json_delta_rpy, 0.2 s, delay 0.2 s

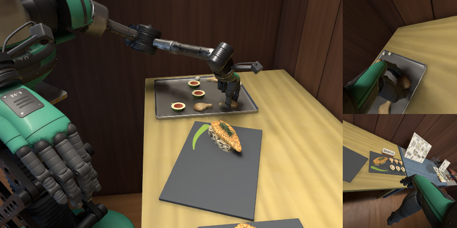R 466 -182 226, 0 0 -100, 100 0 0, 96, tips 15 -12 123, 21 106 124, 4 106 125, -13 107 122, -28 104 102. L 480 470 29, 0 0 -100, 11 -99 0, 40, tips 15 -20 124, 23 -75 126, 6 -76 125, -10 -40 61, -21 -40 55. Base. Camera 773 -359 504, -47 72 -51, 85 52 -4

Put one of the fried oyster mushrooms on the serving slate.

{"left": {"position": {"x": 14.2, "y": -33.4, "z": 16.5}, "rotation": {"roll": 0.0, "pitch": -0.1, "yaw": -2.4}, "grip": 0.25, "ring": {"ring_x": 0.1, "ring_y": -0.9, "ring_z": -1.2}, "little": {"little_x": -0.4, "little_y": -1.0, "little_z": -1.4}}}
